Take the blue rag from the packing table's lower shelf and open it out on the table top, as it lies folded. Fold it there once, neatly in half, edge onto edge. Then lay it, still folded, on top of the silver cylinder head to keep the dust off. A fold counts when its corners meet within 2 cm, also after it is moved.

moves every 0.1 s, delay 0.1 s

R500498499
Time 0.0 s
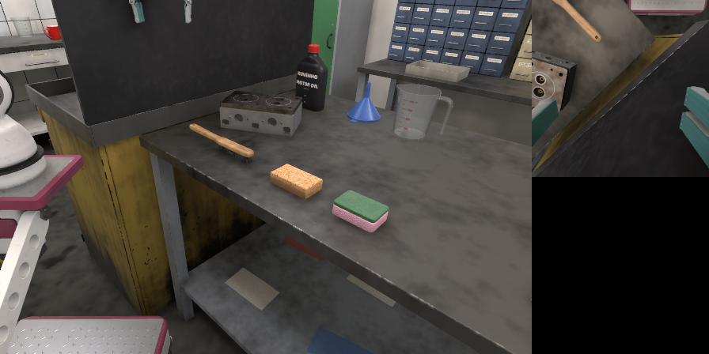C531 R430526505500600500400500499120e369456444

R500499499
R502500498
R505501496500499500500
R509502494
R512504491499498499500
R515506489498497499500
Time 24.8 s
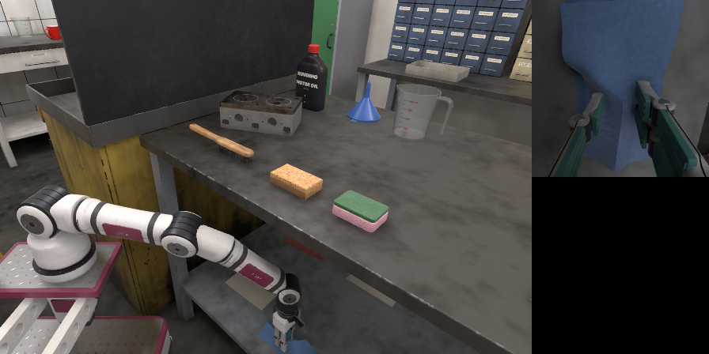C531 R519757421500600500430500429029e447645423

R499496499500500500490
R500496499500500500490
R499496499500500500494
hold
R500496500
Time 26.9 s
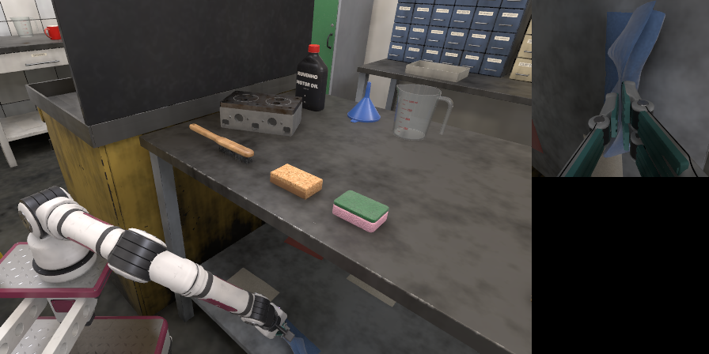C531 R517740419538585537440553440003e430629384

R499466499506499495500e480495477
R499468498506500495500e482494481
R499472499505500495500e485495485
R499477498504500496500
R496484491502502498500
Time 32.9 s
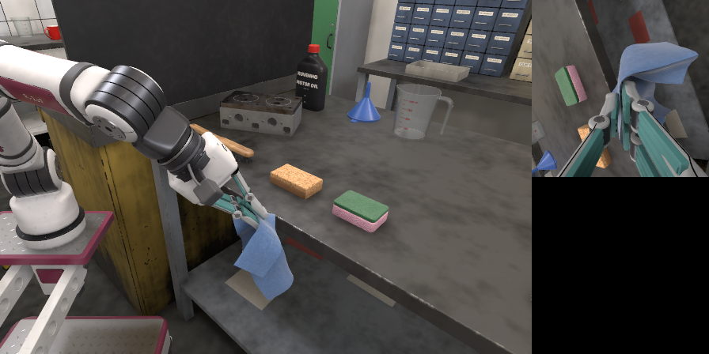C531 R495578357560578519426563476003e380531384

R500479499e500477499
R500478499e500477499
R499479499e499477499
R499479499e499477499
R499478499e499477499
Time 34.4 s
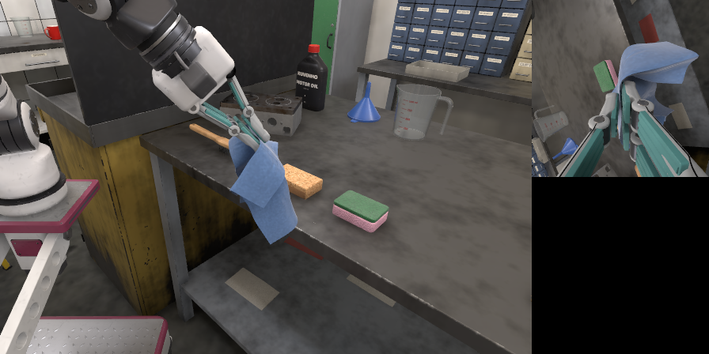C531 R495545356560578519426563476003e380493383

R499487500e500480499
R499492501e500489501
R499496501e501496502
hold
hold
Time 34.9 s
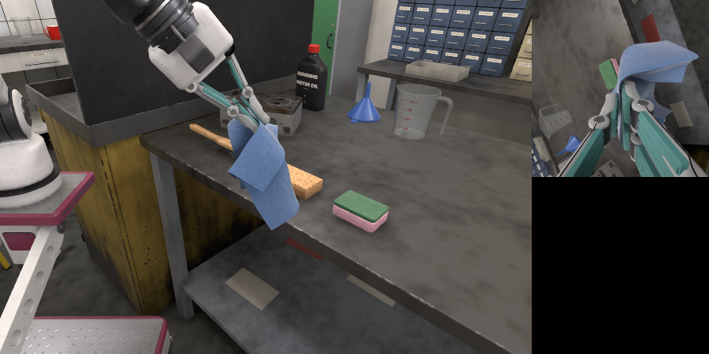C531 R495540357560578519426563476003e379484382

hold
hold
hold
hold
hold
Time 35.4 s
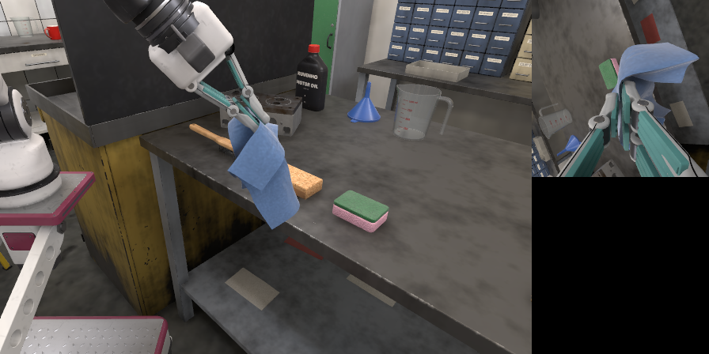C531 R495540357560578519426563476003e379484383

hold
hold
hold
hold
hold
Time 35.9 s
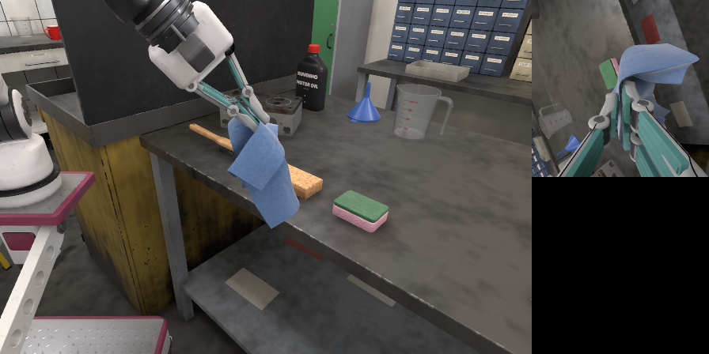C531 R495540357560578519426563476003e379484383

hold
hold
hold
hold
hold
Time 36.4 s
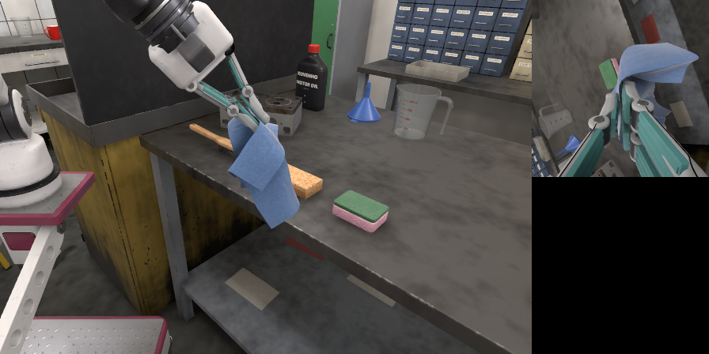C531 R495540357560578519426563476003e379484383

hold
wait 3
R500499509500498500500
R501500520500495500500
R501500530500492500500
R501501536500491500500
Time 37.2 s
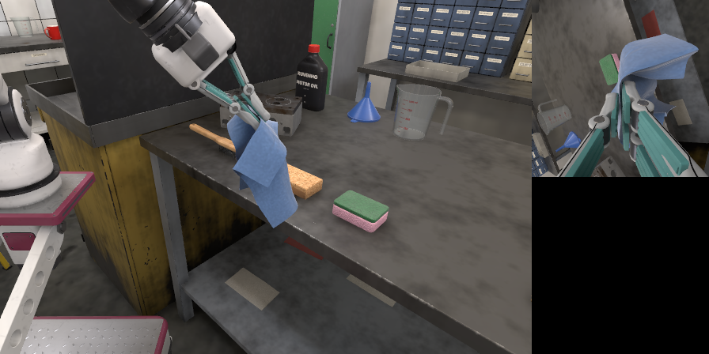C531 R495540361559578521427563474003e379484384

R502502540500490500500
R502502540501490500500
R502502539501490500500
R502501540500490500500
R501501540500490500500
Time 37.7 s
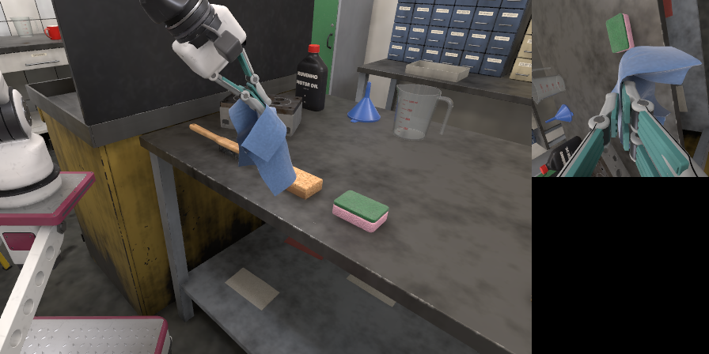C531 R496542383554578532433563461003e380482387

R501502540500490500500
R502503539500491500500
R502503539500492500500
R502504540501493500500
R502505539501495500500
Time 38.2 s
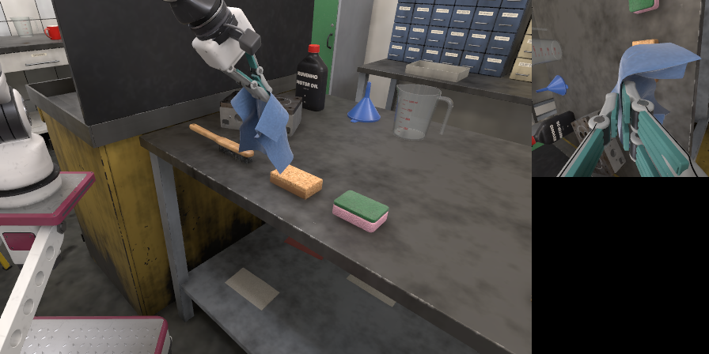C531 R497544405548578540441563450003e383481391

R503507538500496500500
R505508537500496500500
R509511535499497501500
R513516531498498501500
R518519527498499502500
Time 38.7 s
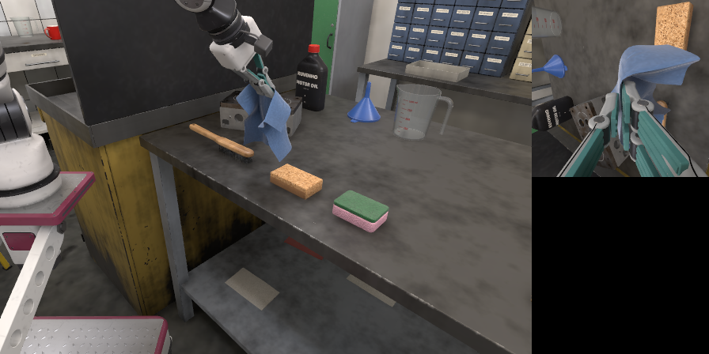C531 R500549426544578544444562445003e388481396

R521521523498500503500
R522523522497500503500
R521523521496500503500
R521523521495500505500
R521523521494500506500
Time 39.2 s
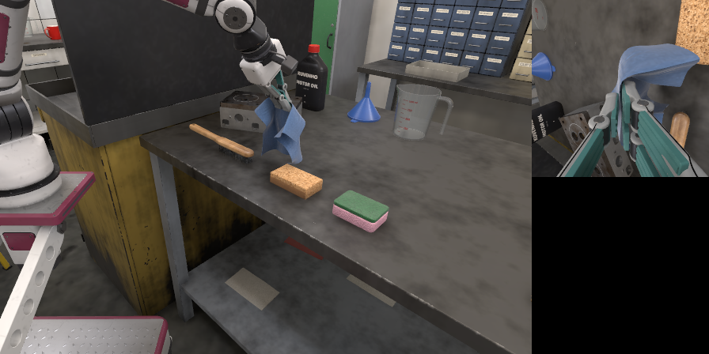C531 R512562439539583540442556441003e404489401

R522521523495500505500
R523518523496500503500
R524517524497500502500
R524515524498501501500
R524515525498501501500
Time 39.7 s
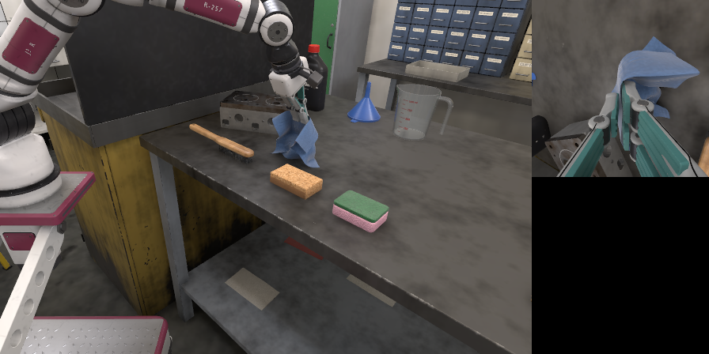C531 R525574452531589533438545436003e422501413

R524515525498500502500
R525515525
R525514525499500500500
R526511526501500498500
R526509527504500495500
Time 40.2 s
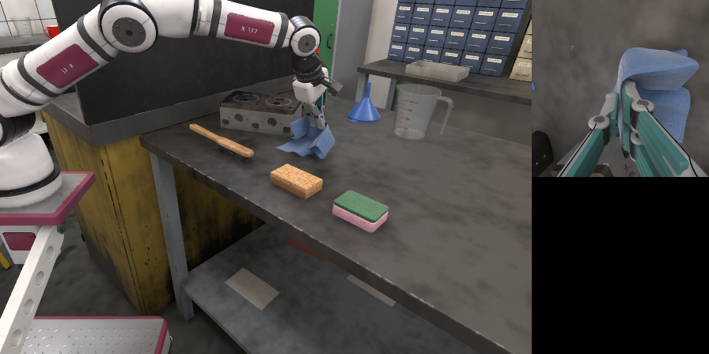C531 R539583466528591530436541435003e436518427

R526505525507501492500
R525502525509501491500
R521500519507500492500
R515501514505500494500
R505505504
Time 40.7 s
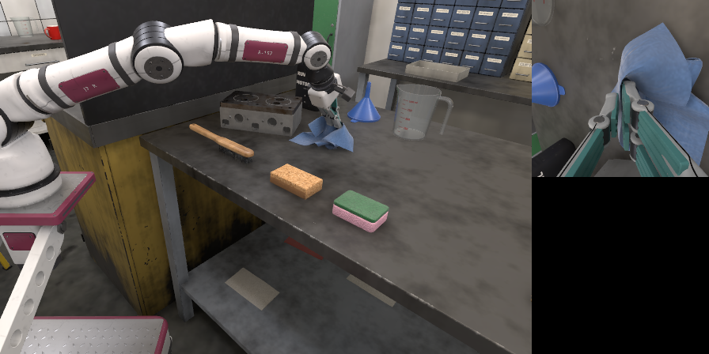C531 R552587481538584539441555440003e443534435

R495510495502500499500
R491511491501500499500
R491511491
R494512495
R499511500
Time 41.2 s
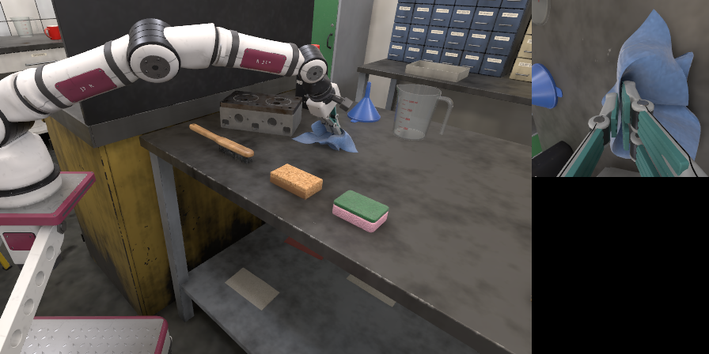C531 R551593480541581541443558442003e442531430

R504509504
R506505506
R504503504
hold
hold
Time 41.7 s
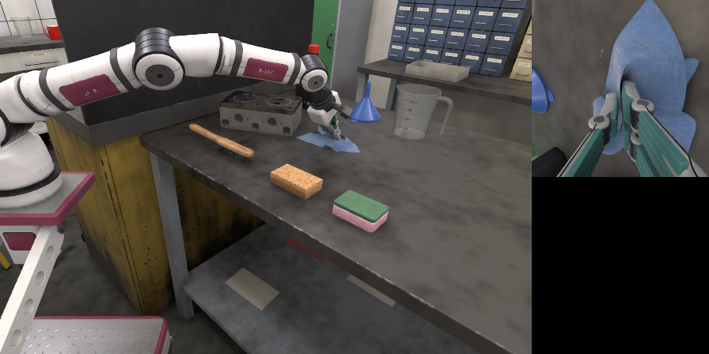C531 R553598482541581542443558442003e444537432

hold
hold
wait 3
R499494497500505501500
R499491495499510502500
R499488493499514503500
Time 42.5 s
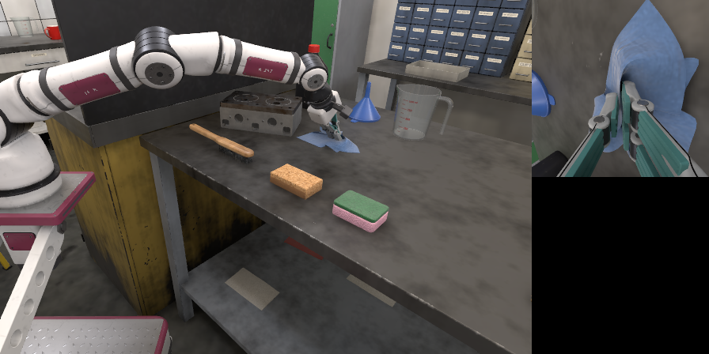C531 R553597481542582539439558445003e444536433

R498488492499517504500
R499488491500518504500
R499490491500518504500
R499493490501518505500
R499494490502518505500
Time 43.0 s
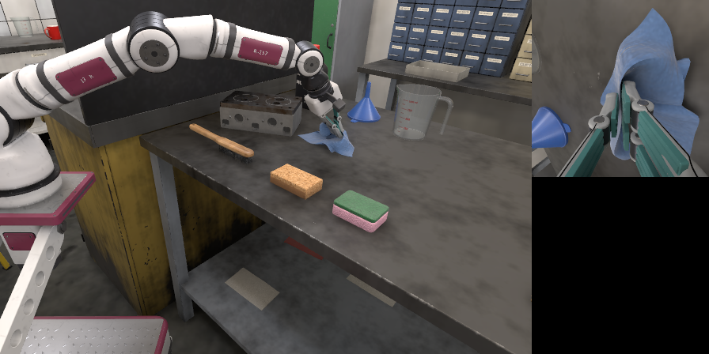C531 R553592476546585524421552468003e441529438

R500495489503518504500
R499495490503518504500
R499496489503518505500
R499497490504518505500
R498497490504518504500
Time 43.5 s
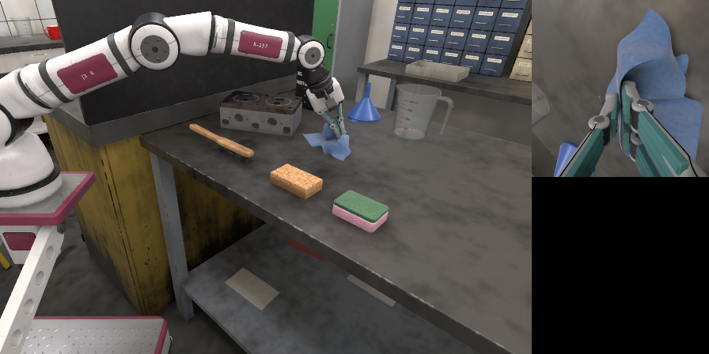C531 R553591471545588514411545500003e440529442

R498496490505517504500
R497496490505517504500
R497497491505518504500
R497497492506518504500
R496498492506517504500
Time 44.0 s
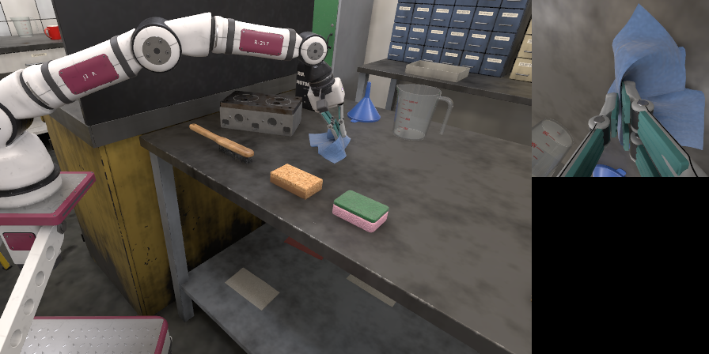C531 R552590466541591507413537534003e441531444

R496498492506517504500
R495498493507517503500
R495498493507517503500
R495497493507516503500
R495498495508516504500
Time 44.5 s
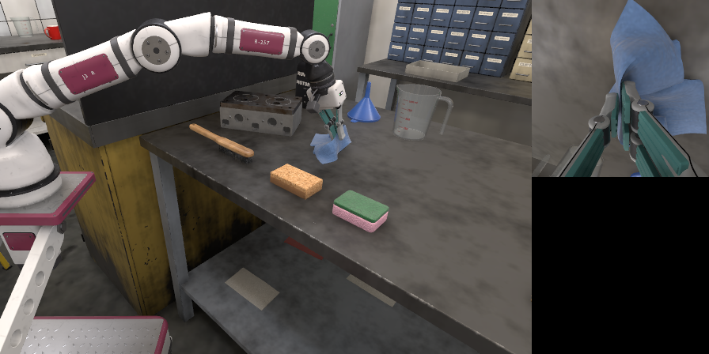C531 R551590462537593506428525564003e441531444

R494497494508517503500
R494498495508517503500
R494497495509517503500
R494498495509516503500
R493498496508516503500
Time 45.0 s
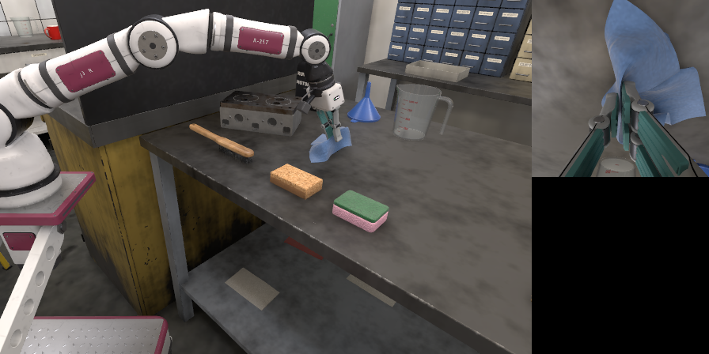C531 R548590460534594509451509587003e440529442

R493498497509516503500
R493497497509516503500
R493498496509517503500
R494498498509516503500
R494498498509516503500
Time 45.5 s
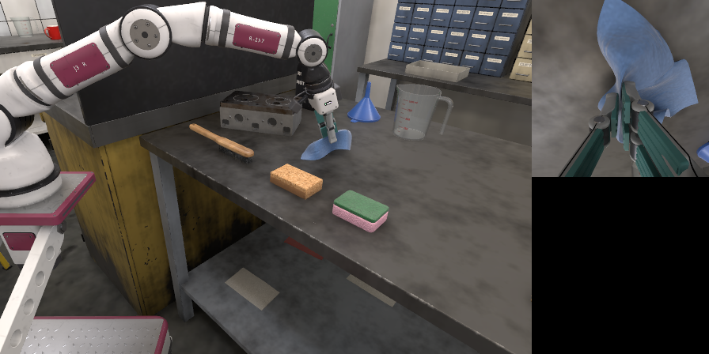C531 R545590459532593514481492598003e438524440

R493498499509516503500
R493498499510516503500
R493498499510515504500
R493499499509515504500
R494498500509516504500
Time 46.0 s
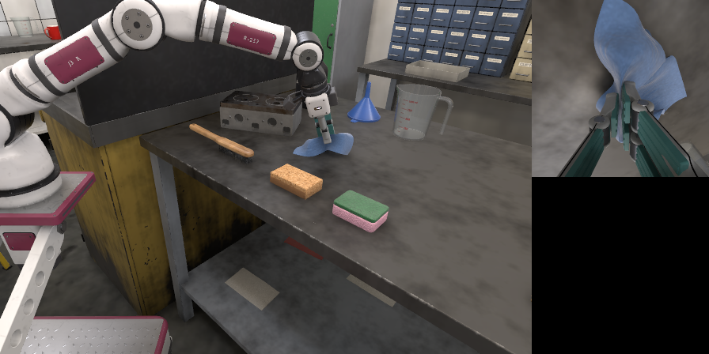C531 R542590458531592521511474596003e436519438

R493498500510516504500e496492493
R493498500510516504500
R494498501510515504500
R494499501510515504500
R493499500510515504500
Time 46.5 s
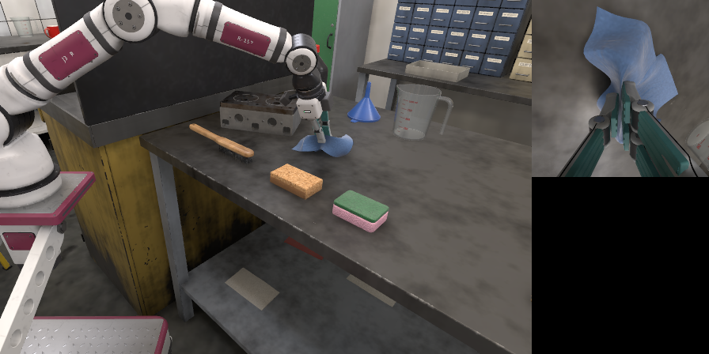C531 R539591459532590529541460582003e434515435

R493498500509515504500
R494498501508513504500
R496498501507509503500
R497498500504505501500
hold
